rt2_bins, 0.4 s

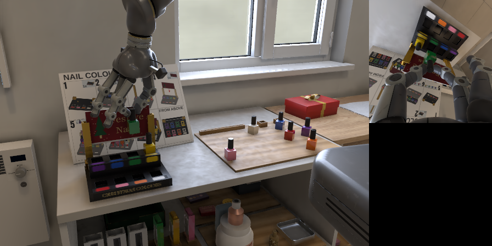R 602 419 1004, 18 15 -97, -55 84 3, 11, tips 0 -19 175, 30 94 176, 0 15 178, -30 95 176. Camera -232 450 1260, 92 -20 -34, -21 -98 -1

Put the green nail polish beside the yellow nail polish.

0 128 132 85 127 128 129 255 128 137 123 128 128 128 128 117 119 128 128 128
